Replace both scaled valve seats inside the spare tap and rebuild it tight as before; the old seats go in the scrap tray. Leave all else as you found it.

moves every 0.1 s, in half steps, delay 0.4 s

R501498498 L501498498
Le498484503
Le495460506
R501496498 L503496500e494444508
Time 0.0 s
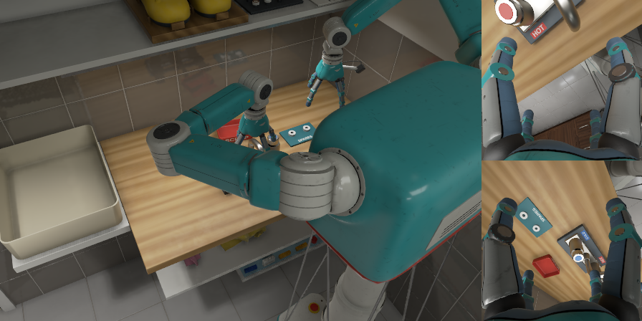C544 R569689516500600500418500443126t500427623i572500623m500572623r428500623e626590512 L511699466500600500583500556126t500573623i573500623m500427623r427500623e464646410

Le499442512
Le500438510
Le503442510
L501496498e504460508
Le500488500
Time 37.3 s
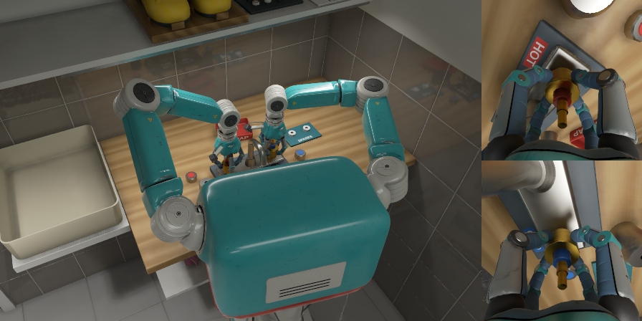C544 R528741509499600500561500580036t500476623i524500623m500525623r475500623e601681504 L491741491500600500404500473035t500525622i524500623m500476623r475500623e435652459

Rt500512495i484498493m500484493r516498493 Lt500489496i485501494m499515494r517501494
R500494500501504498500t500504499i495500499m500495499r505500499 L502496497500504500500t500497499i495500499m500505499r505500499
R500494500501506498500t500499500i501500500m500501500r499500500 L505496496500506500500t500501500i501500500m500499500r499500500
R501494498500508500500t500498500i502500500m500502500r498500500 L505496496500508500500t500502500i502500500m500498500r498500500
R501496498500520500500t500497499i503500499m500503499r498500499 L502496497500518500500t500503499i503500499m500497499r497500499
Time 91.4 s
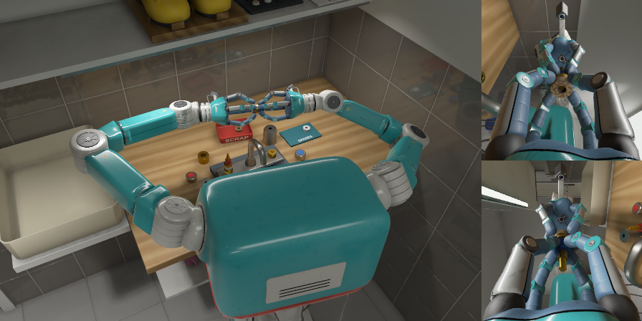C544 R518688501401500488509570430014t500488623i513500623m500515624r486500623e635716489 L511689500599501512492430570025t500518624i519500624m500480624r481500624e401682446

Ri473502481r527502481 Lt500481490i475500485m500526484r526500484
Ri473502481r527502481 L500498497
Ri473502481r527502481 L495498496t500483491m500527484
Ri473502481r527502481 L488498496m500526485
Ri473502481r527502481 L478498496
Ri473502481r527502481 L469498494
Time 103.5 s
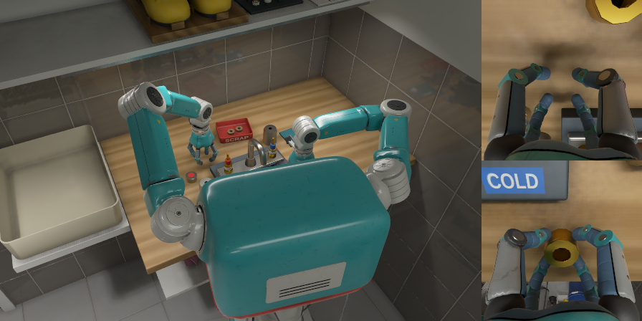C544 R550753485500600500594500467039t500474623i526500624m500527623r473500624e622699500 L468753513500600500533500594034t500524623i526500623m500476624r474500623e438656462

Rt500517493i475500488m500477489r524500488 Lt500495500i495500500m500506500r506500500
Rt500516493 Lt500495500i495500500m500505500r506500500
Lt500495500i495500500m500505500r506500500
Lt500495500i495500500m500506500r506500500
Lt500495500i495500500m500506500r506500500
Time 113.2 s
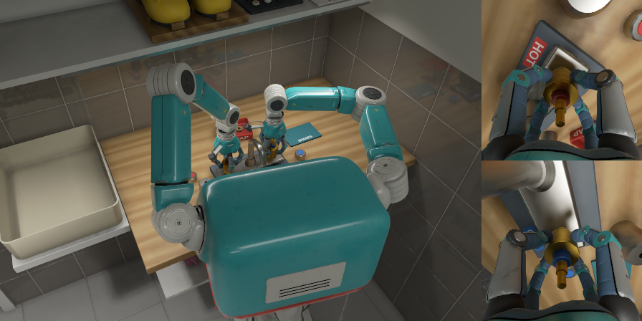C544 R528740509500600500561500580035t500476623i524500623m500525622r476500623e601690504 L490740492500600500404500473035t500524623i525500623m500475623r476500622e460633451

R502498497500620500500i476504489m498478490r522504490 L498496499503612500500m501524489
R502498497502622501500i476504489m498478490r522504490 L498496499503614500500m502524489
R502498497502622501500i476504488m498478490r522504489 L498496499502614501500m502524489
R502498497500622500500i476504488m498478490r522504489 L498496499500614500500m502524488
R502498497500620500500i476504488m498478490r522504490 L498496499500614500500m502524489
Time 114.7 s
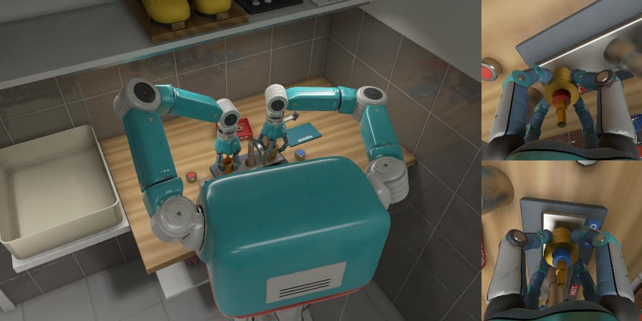C544 R528740509499600500456500410035t500476623i524500623m500524622r475500623e601690504 L491741491500600500584500555035t500524623i524500623m500476623r476500623e434653459

Ri477504489m498478490r522504490 Lm501523490
Ri477504489m498478490r522504490 Li478501490m501523490
R501496498500500500500i477504489m498478490r522504490 L501496498500500500500i478501490m501523490
Ri477504489m498478490r522504490 Lm501523489r522501489
Ri477504489m498478490r523504489 Lm501523489r522501490
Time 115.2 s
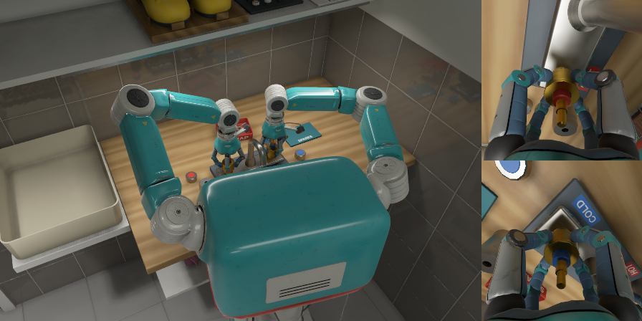C544 R528740509499600500411499454035t500476623i524500623m500524623r475500623e601690504 L491741491500600499600500497035t500524623i524500623m500476623r476500623e431657460

Ri477504489m498478490r523504489 Lm501523489r522501490
Ri477504489m498478490r523504489 Li477501490m501523489r522501490
Ri477504489m498478490r523504489 Li477501490m501523489r522501490
Ri477504489m498478490r523505489 Li477501490m501523489r522501490
Ri477505489m498478490r523505489 Li477501489m502523489r522501490
Ri477505489m498478490r523505489 Li477501489m502523489r522501490
R501498498t500510496i484503494m498485494r515503494 Lt500488495i484501494m501516494r515501494
R501498498501496498500t500502499i496501499m500496499r504501499 L497496500500496500500t500497499i496500499m500504499r504500499
R502500497500492497500t500499500i501500500m500501500r499500500 L496496502502490501500t500501500i501500500m500499500r499500500
R502500497498490499500t500498500i502500500m500502500r498500500 L496498502502490501500t500502500i502500500m500498500r498500500
R501500498500478500500t500497500i503500500m500503500r497500500 L497498500500478500500t500502500i503500500m500496500r497500500
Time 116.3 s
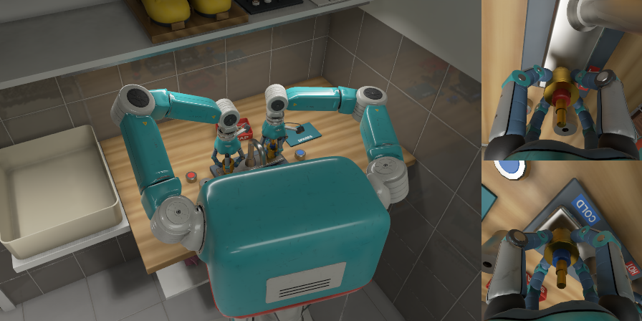C544 R528740509499600500411499454036t500476623i524500623m500524623r475500623e601690504 L491741491500600499600500497035t500524623i525500623m500475623r476500623e431657460

R501498498500438500500t500497500i503500500 L497498500500440500500t500503500i504500500m500496500r497500500
R501498498500400500500t500499500 L498498499500404500500t500502499r497500499
R501496498500386500500t500499500i503500500m500501500r499500500 L502496497500390500500m500498500e518474493
R498496499500384500500 L502496497500388500500
R500496497500382500500m500501500 L502498497500388500500
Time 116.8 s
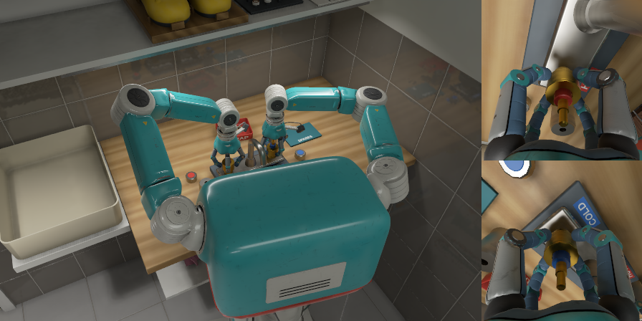C544 R529740509500600500426500433043t500472623i527500623m500528623r471500623e601690504 L490740491500600500598500522044t500529624i528500623m500472624r471500624e432656460

R500496497500382500500t500499500 L500498497500388500500e523472493
R501496498501382498500m500501500 L500496497500388500500
R501496498501382498500 L502496497498388499500r500500501
R500498497498382499500 L502498497497388500500e533472493
R500498500498382499500 L501498498499386502500
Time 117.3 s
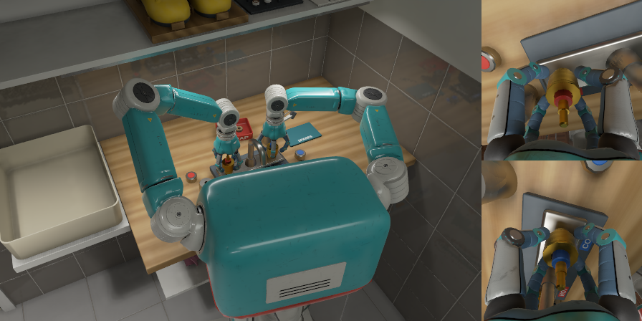C544 R529740508500600500514500401045t500471623i530500623m500529623r470500623e601691504 L490741491500600500540500592047t500530623i530500623m500470624r470500623e437649458

R501496498500384500500 L501496498499388502500
R500496497500384500500 L500496497500388500500
R498496499500382500500 L501498498500388500500
R501498498498382499500 L502498497499388502500
R501498498498382499500 L501498498499388502500
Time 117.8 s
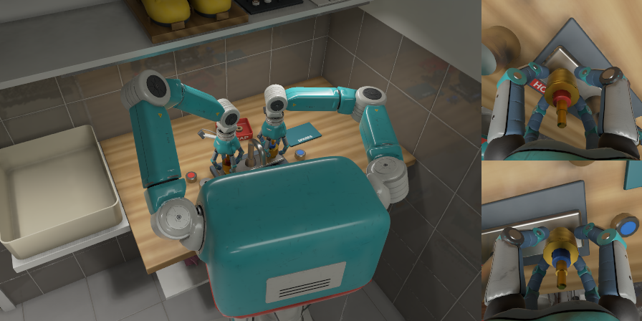C544 R529740509500600500595500468046t500470623i530500623m500530623r470500623e601690504 L490740491500600500440500580047t500530623i530500623m500470624r469500623e445641456

R501496498500396500500 L501498498500402500500
R501496498500442500500 L500496497500444500500
R501496498500482500500 L500496497
R498498499
L501498498500500500500
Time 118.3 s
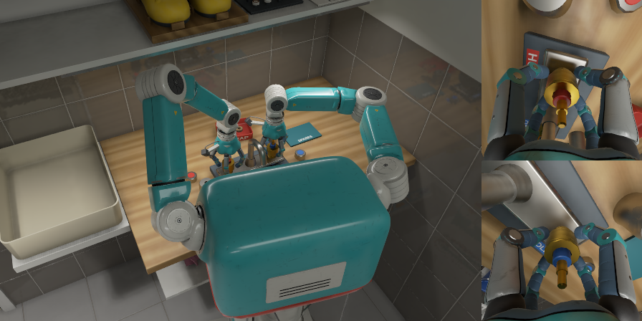C544 R529740509500600500573500569046t500470623i530500623m500530623r470500623e601691504 L490740491500600500401500488047t500530623i530500623m500470624r469500624e457635452

R500498497500500500500 L501498498
hold
Rt500504500i494500500m500495500r505500500 Lt500496501i494500500m500506500r506500500
hold
R501496498t500504500i494500500m500495500r506500500 Lt500495500i494500500m500506500r506500500
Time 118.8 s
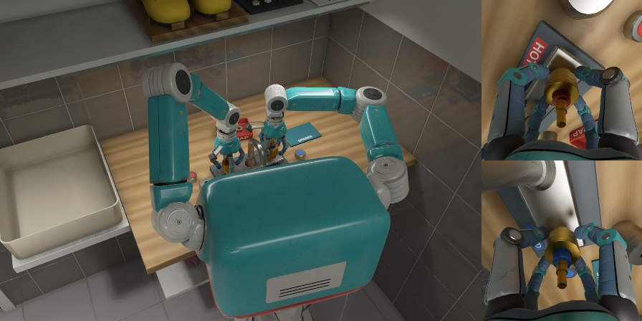C544 R529740509500600500560500580046t500470623i530500623m500530623r470500623e601691504 L490740491500600500404500472047t500530623i530500623m500470624r469500624e458634452

Rt500504500i500500499m500495500r506500500 Lt500494499m500501499r506500499
Rt500501500i496500499m500498499r502500499 Lt500497499i497500499m500503499r503500499
Rt500506498i486500495m500489496r510500496 Lt500493497i488500495m500513495r511500495
Rt500511496i479500492m500483493r516500493 Lt500487494i479500491m500522491r520500491
Rt500511495m500483493r516500493 Lt500483492i475500487m500526487r525500488
R501496498500514500500 L500496497500514500500i476500488m500525488r524500489
R501496498500560500500 L500496497500558500500
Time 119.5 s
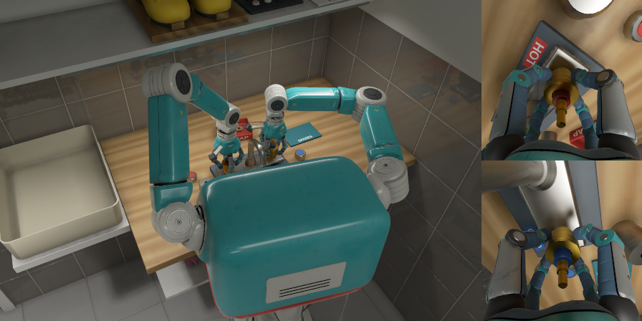C544 R529740509500600500560500580038t500474623i527500624m500526623r476500623e601691504 L490740491500600500404500472037t500525623i525500624m500474624r475500623e458634452

R501496498502600501500 L501496498501596498500
R500496500502616501500t500512495i479500491m500483493r517500492 L501496498501612498500
R500496500502620501500t500514495i477500490m501481492r519500491 L501496498503614500500
R500496500500620500500t500515493i475500488m501479490r522500489 L501496498502614501500
R500496500500620500500m501479490 L500494497500614500500
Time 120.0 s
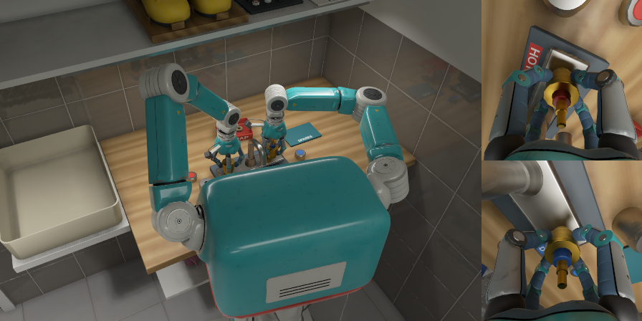C544 R529740508500600500587500550036t500474623i527500624m500524623r477500623e601691504 L490740491500600500401500511035t500524623i524500623m500475623r476500623e453637453

R502496501502620501500m501479490 L500494497501614498500
R502496501503620500500 L500496497501614498500
R503496500501620498500 L500494497502614501500
R503496500500620500500 L500494497502614501500e477524507
R504498501502620501500 L500496497501616498500
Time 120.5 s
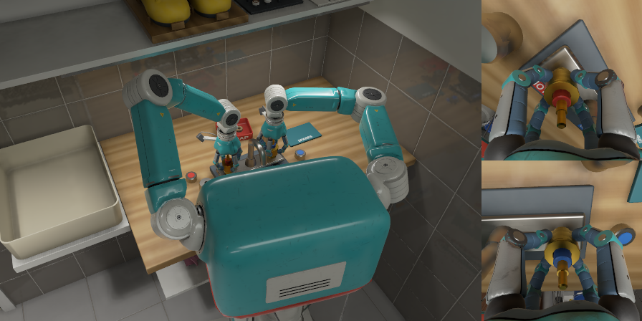C544 R528740508500600500583500444036t500475622i526500623m500524623r477500623e601691504 L490741491500600500462500593035t500524623i524500623m500475623r476500623e442644457

R504498501503622500500 L500494497501616498500
R503498500501622498500 L500494497502614501500e484522505
R504498498500620500500 L500496497502614501500
R504498498500620500500 L500494497500614500500
R504498498501604498500 L500494497500600500500
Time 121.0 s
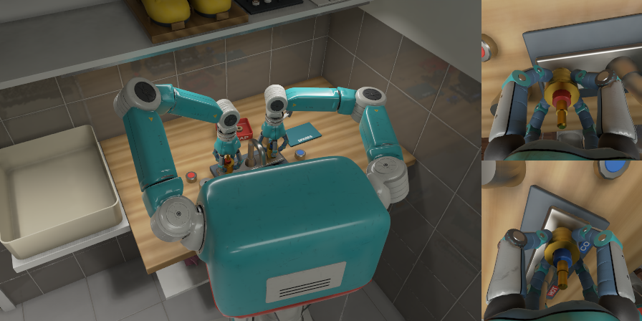C544 R528740509500600500486500401036t500475622i526500623m500524623r476500623e601691504 L491741491501600500564500577035t500524623i524500623m500476623r476500623e434652459

R504498498501560498500 L500494497500558500500
hold
Ri476499489m501478489r522499489 L500494497500502500500
hold
R501496498500500500500
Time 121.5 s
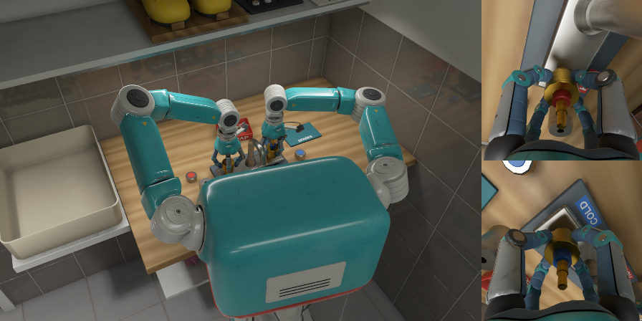C544 R528740509500600500412500452036t500475622i526500623m500525623r477500623e601691504 L491741491500600500600500499035t500524623i524500623m500476623r476500623e431658461

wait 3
R500496497500500500500
hold
hold
Ri476499489m501478490r522499489
Rt500513495i479499491m501481492r519499491 Lt500487494i480499491m500521491r521499490
R502496497501496498500t500505498i491500497m500492497r508500497 L500494497500496500500t500494498i491500497m500509497r509500497
R502498497501494498500t500499500i501500500m500501500r499500500 L500494497500494500500t500501500i501500500m500499500r499500500
R502498497501492498500t500498500i502500500m500502500r498500500 L500496497500492500500t500502500i502500500m500498500r498500500
R502498497500488500500t500497500i503500500m500502500r498500500 L501496498500488500500t500502500i502500500m500497500r497500500
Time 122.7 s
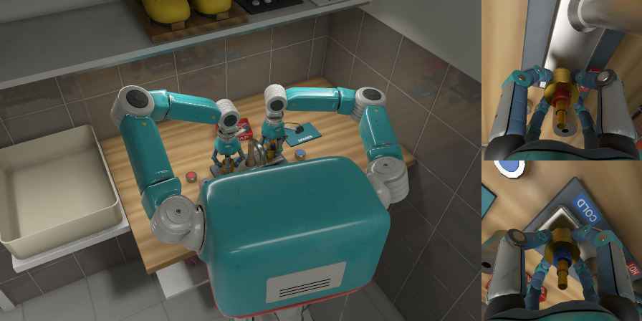C544 R528740509499600500411499454036t500475622i526500623m500524623r477500623e601691504 L491741491500600500600500498035t500524623i524500623m500476623r476500623e431658461

R502498497500454500500r499500500 L501496498500456500500t500503500i503500500m500496500r497500500
R501496498500412500500t500499500m500501500 L501496498500416500500m500497500r497500500
R501496498498390499500 L501498498500394500500
R500496497498384499500t500501500 L500498497500388500500t500501500e518474493
R500498497500382500500r500500499 L500496497500386500500i501500500
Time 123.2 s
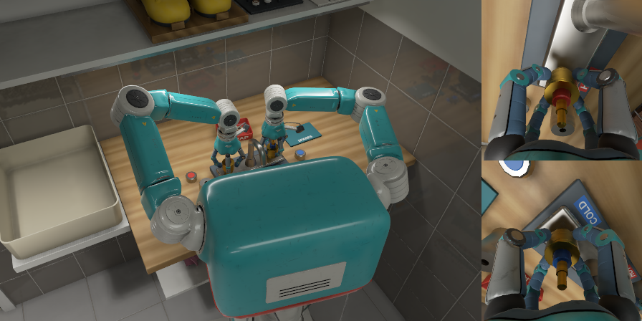C544 R528741509500600500417500444042t500472622i529500623m500527623r473500623e601691504 L491741491500600500600500508041t500527623i527500623m500473623r473500624e431657460

R501496498500382500500 L501496498500388500500
R501496498500382500500 L501498498500388500500
R501496498500384500500 L501498498500388500500e526470492
R501498498500384500500r501500500 L500496497497388500500
R501498498500382500500 L501496498497388500500
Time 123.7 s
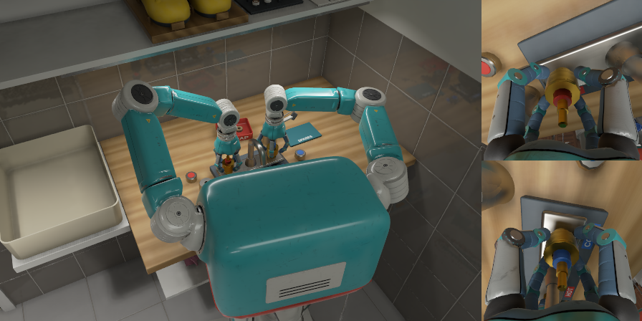C544 R529740509500600500517500401042t500472622i530500623m500528623r472500623e601691504 L491740491500600500538500593046t500530623i530500623m500470623r470500624e435651459

R500498497500382500500 L500498500500388500500
R500496497500382500500 L501498498500388500500e539470489
R501496498500382500500t500499500m500501500r498500500 L501496496499388502500
R501496498498384499500 L500496497499388502500
R501496498498382499500m500501500 L500498500499386502500
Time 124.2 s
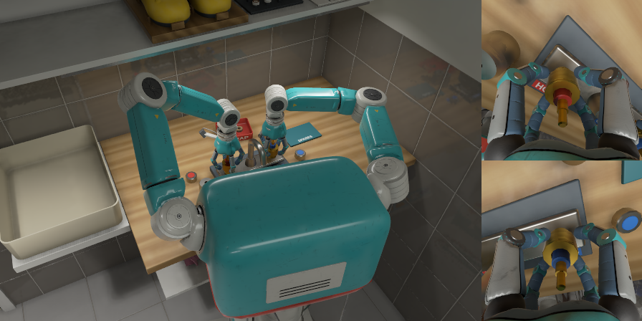C544 R529740509500600500591500459043t500472623i530500623m500528623r473500623e601691504 L490740491500600500447500585046t500530623i530500623m500470623r470500624e442644457

R500496497500384500500m500501500 L501498498500390500500
R501496498500422500500t500499500r499500500 L501498498500426500500
R501498498500470500500
R498498499500494500500 L498496499500494500500
hold
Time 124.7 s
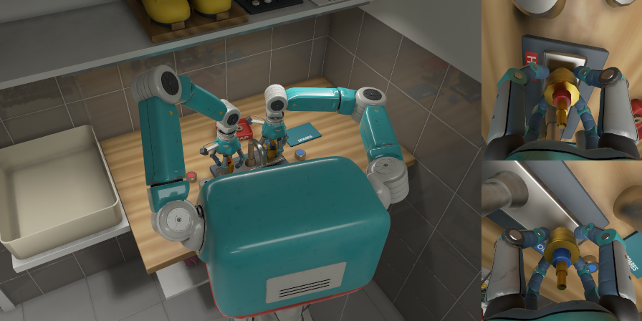C544 R529740509500600500571500571045t500471623i530500623m500529623r471500623e601691504 L490740491500600500401500485046t500530623i530500623m500470623r470500624e454636453

hold
Rt500501501i497500500m500498500r501500501 L501498498t500497500i497500500m500503500r504500500
Rt500504501i494500500m500495500r504500501 Lt500495500i494500500m500506500r506500500
Rt500504500r504500500 Lt500495500r506500500
Rt500506500i499500500m500495500r506500500 Lt500495500i494500500m500506500r506500500
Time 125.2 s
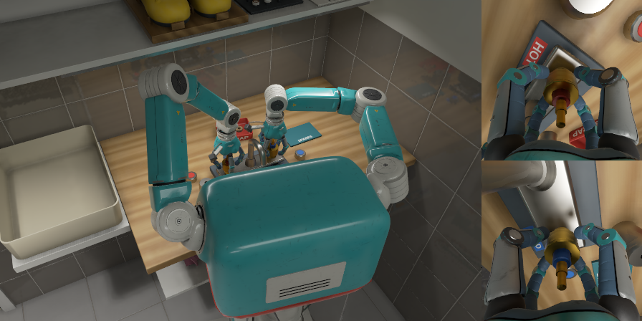C544 R529740509500600500560500580046t500470623i530500623m500530623r470500623e601691504 L490740491500600500404500472046t500530623i530500623m500470623r470500624e456635453

Rt500501500m500499500r506500500 Lt500497499i495500498m500505498r505500498
Rt500501500i497500499r501500500 Lt500491496i486500494m500514494r514500494
R501498498t500507497i488500496m500490496r508500496 Lt500485493i478500489m500522489r522500489
Rt500513495i481500493m500483493r515500493 Lt500484492i476500488m500524488r524500487
R501498498500504500500t500513495i480500492m500482493r517500493 L500496497500504500500i477500489r524500488
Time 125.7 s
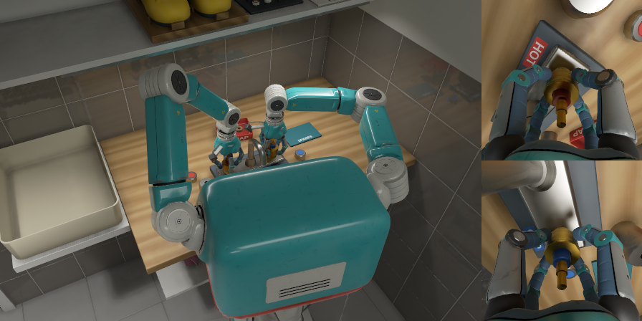C544 R528740509500600500560500580040t500473624i528500624m500526624r475500624e601691504 L490740491500600500404500472038t500525624i526500624m500474624r475500624e456635453

R501496498500540500500t500513495r516500493 L500496497500540500500t500485493m500523489r523500489
R501496498502586501500m500483493r516500493 L500496497500584500500
R501496498503612500500t500515494i479500491m500481492r519500492 L500496497501608498500
R501496498500620500500i478500490m500480491r519500491 L500496497501614498500
R501498498500620500500t500516493i476500489m500478490r521500490 L500496497503614500500
R501498498502620501500t500517492r522500489 L501494498502614501500
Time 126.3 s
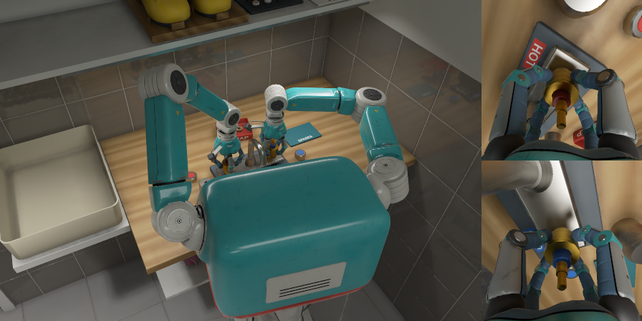C544 R528740509500600500582501557036t500475623i525500623m500524623r476500623e601691504 L490741491500600500400500503035t500524623i525500623m500475623r476500623e452637454

R501496498501620498500 L501494498502614501500
R503496500500620500500 L500496497501614498500
R503498500502620501500 L500496497501614498500
R503498500502620501500 L500494497502614501500
R503498500500620500500 L501494498502616501500e479524507
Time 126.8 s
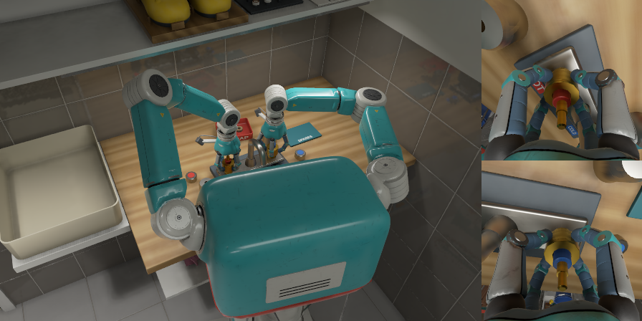C544 R528740509499600500592500462036t500475623i525500623m500524623r476500623e601691504 L490741491500600500445500584035t500524623i524500623m500475623r476500623e441645457

R501498498500620500500 L500496497501614498500
R502498497501620498500 L500496497501614498500
R502498497501620498500 L500494497500616500500e484524505
R502498497500620500500 L501494498500616500500
R502498497500616500500 L501496498500612500500
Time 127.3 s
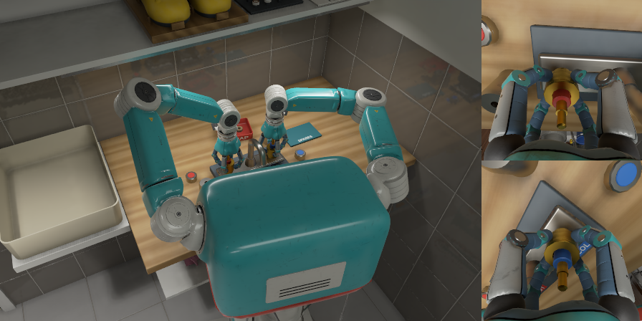C544 R528741509499600500495500400036t500475623i525500623m500524623r476500623e601692504 L491741491500600500557500582035t500524623i524500623m500475623r476500623e434653460

R502498497500580500500 L501496498503576500500
R502498497500534500500 L501494498501530498500
L501494498500506500500
hold
Rt500514494i480500491m500480492r519500492 Lt500487494i481500491m500520491r520500490
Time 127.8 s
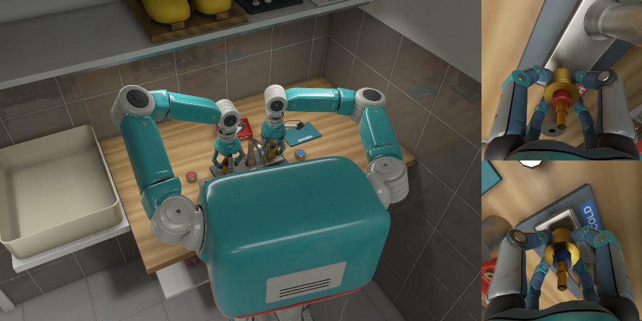C544 R528741509500600500413500451036t500475623i525500623m500524623r476500623e601692504 L491741491500600500600500501035t500524623i524500623m500476623r476500623e430659461

R502498497501496498500t500506498i491500497m500491497r508500497 L501494498500496500500t500494498i492500497m500509497r509500497
R502498497501492498500t500499500i501500500m500501500r499500500 L501494498500494500500t500501500i501500500m500499500r499500500
R502498497500490500500t500498500i502500500m500502500r498500500 L501496498500492500500t500502500i502500500m500498500r498500500
R502498497500488500500t500497500i503500500m500502500r498500500 L501496498500488500500t500503500i503500500m500497500r497500500e502490497
R501498498500454500500t500497500i503500500m500503500r497500500 L500496497500456500500t500503500i503500500m500497500r497500500
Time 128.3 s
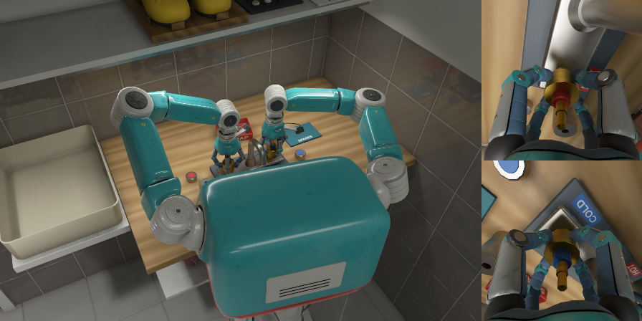C544 R528741509500600500411500454036t500475623i525500623m500525623r476500623e601692504 L491741491500600500600500498036t500524623i525500623m500475623r476500623e430659461

R501498498500412500500 L500498497500416500500
R500496497500388500500 L500498497500394500500r498500500
R500496497500382500500i501500500 L501498498500388500500i501500500e516476495
R500496497500382500500 L501498498498388499500
R501498498500384500500t500499500r499500500 L501496498498388499500t500501500e521472493
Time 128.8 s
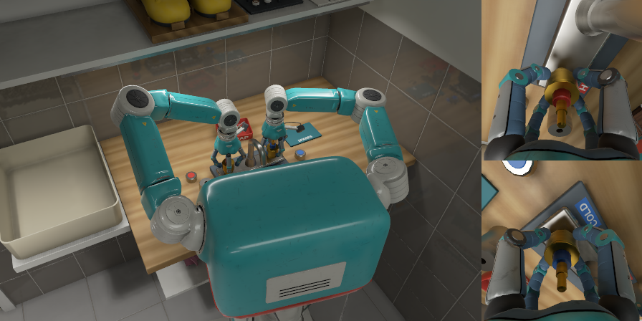C544 R529741509500600500427500432044t500471623i529500623m500529623r472500623e601692504 L491741491500600500597500524044t500529623i528500623m500471623r471500624e432657460

R500498500501384498500 L500496497500388500500
R501496498501382498500 L500496497499388502500
R500496497498382499500 L500498497499388502500
R500496497498382499500 L500498500500388500500
R501496498500382500500 L501498498500388500500e533470490
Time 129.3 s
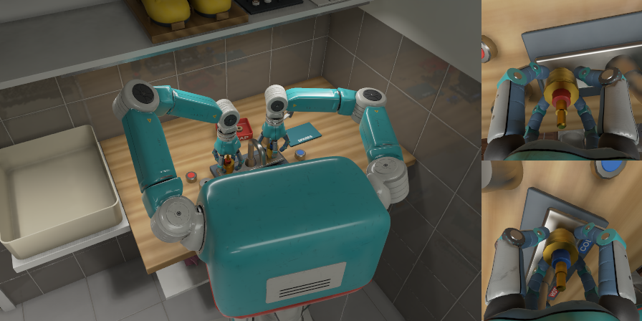C544 R529741509500600500537500407046t500470623i530500624m500530623r470500623e601692504 L491741491500600500518500598046t500530623i530500623m500470623r470500624e437650458

R501496498500382500500 L500498497499388502500
R501498498500382500500 L501496498499388502500
R500498500498384499500 L501496498498388499500
R501496498498384499500 L501498498500386500500
R500496497500386500500 L500498497499390502500
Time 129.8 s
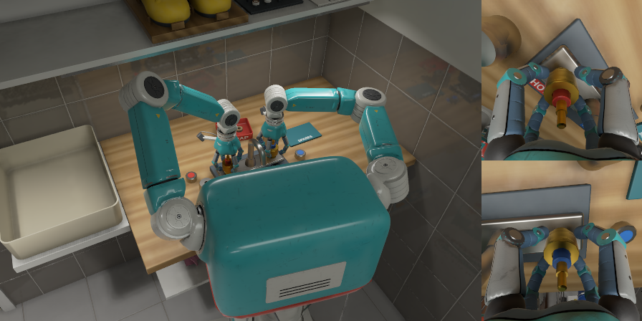C544 R529740509500600500598500480047t500470623i530500624m500530623r470500623e601691504 L490741491500600500430500572046t500530623i530500623m500470623r470500624e445642456

R501496498500422500500 L501496498500426500500
R501498498500468500500 L501496498500470500500
R498498499
hold
Rt500503500i497500500m500497500r503500500 Lt500498500i497500500m500503500r504500500
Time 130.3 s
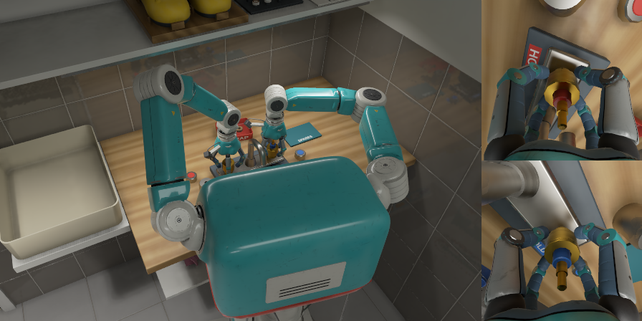C544 R529740509500600500563500578047t500470623i530500624m500530623r470500623e601691504 L490740491500600500403500475046t500530623i530500623m500470623r470500624e454636453

Rt500505500i494500500m500495500r505500500 Lt500495500i495500500m500506500r506500500
Rt500505500m500495500r505500500 Li495500500r506500500
Rt500505500i494500500m500495500r505500500 Lt500495500i495500500m500506500r506500500
Rt500500499i499500499m500494500r505500500 Lt500500499i495500500m500501499r501500499
Rt500503499i495500498m500496499r503500499 Lt500495498i493500497m500508496r509500496
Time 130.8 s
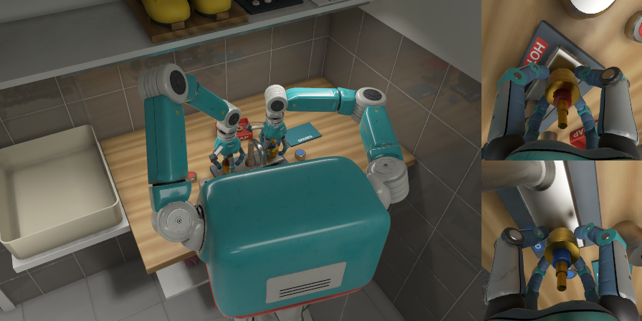C544 R529741509500600500561500580042t500472623i528500624m500528623r472500623e601691504 L490740491500600500404500472042t500528623i528500623m500473623r472500624e455636453

Rt500510496i486500494m500488494r512500495 Lt500489495i485500493m500517492r518500492
Rt500514495i480500492m500483492r516500493 Lt500487495i482500492m500520492r521500491
R501496498500502500500r516500493 L498496499500504500500t500489496i484500493m500517493r518500492
R501496498500540500500 L500496497500540500500
R501496498500588500500t500513495i481500492m500483493r517500493 L500496497501584498500t500489496i483500493m500518493r519500492
R501496498502612501500t500515494i479500491m500481491r519500492 L498496499501608498500i484500493m500517493r518500493
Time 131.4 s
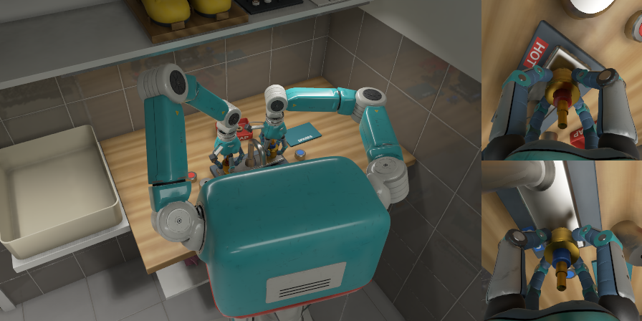C544 R529741509500600500561500580036t500475623i525500623m500524623r476500623e601691504 L490741491500600500404500472036t500525622i524500623m500476623r475500623e455636453

R501496498502618501500t500512495i482500493m500484493r515500493 L500496500503614500500
R501496498502620501500 L501496498503614500500t500490496
R501496498500620500500t500514494i480500491m500482492r518500492 L501496498501614498500
R501496498500620500500t500513495i481500492m500483493r517500493 L500496500500614500500
R500496500500620500500t500514494i480500491m500482492r518500492 L500496500502614501500
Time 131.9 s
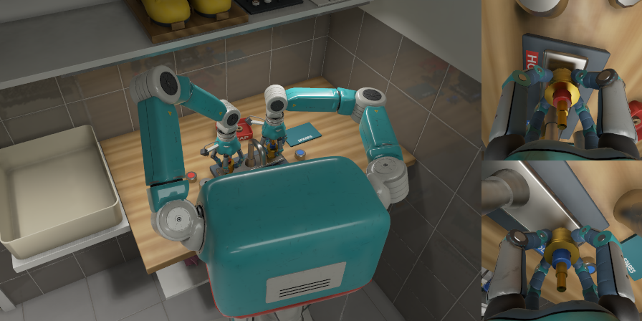C544 R528741509500600500599500517035t500475623i525500623m500524623r476500623e601692504 L490741491500600500410500544036t500525622i524500623m500476623r475500623e446641456

R500496500501620498500t500515493i478500490m500480490r520500491 L501496498503614500500t500489496i483500493m500518493r519500492
R501498498501620498500t500517492i476500488m500478489r522500489 L501496498501614498500t500490496i484500493m500517493r518500492e477526507
R501496498502620501500 L501496498501614498500
R503496500502620501500t500515494i478499490m500479491r520499491 L501496498500616500500
R503496500500620500500t500516493m500479490r521499490 L501496498500616500500
